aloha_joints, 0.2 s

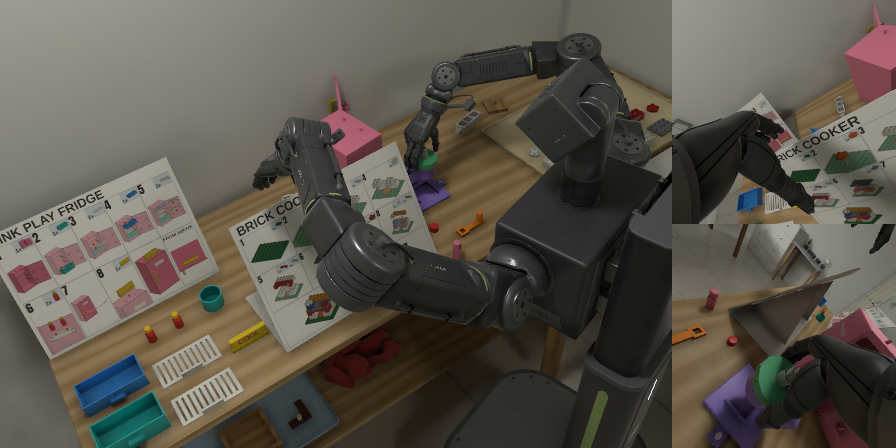R joints 102 52 -106 94 127 -60 -56, 512 -172 131, 0 -1 -100, 5 100 -1, 74, tips 13 -4 104, 20 82 105, 5 83 105, -8 33 55, -18 32 50. L joints -17 133 34 107 108 -58 43, 507 260 340, 0 0 -100, -100 0 0, 81, tips 13 10 103, 18 -89 104, 3 -90 105, -11 -90 102, -24 -88 86. Torso joints 605. Base. Camera -266 830 1178, 53 -47 -70, -73 -67 -10
[-0.290, 2.321, 0.594, 1.862, 1.886, -1.020, 0.742, 1.00, 0.013, 0.010, 0.103, 0.018, -0.089, 0.104, 0.003, -0.090, 0.105, -0.011, -0.090, 0.102, -0.024, -0.088, 0.086, 1.788, 0.901, -1.858, 1.639, 2.214, -1.041, -0.983, 0.91, 0.013, -0.004, 0.104, 0.020, 0.082, 0.105, 0.005, 0.083, 0.105, -0.008, 0.033, 0.055, -0.018, 0.032, 0.050, 0.605, 0.000, 0.000, 0.000]

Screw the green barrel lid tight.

[-0.288, 2.321, 0.594, 1.863, 1.886, -1.021, 0.743, 1.00, 0.013, 0.010, 0.103, 0.018, -0.089, 0.104, 0.003, -0.090, 0.105, -0.011, -0.090, 0.102, -0.024, -0.088, 0.086, 1.725, 0.818, -1.789, 1.494, 2.304, -1.255, -1.299, 0.79, 0.013, 0.001, 0.104, 0.020, 0.076, 0.105, 0.005, 0.078, 0.105, -0.008, 0.033, 0.055, -0.017, 0.032, 0.049, 0.605, 0.000, 0.000, 0.000]
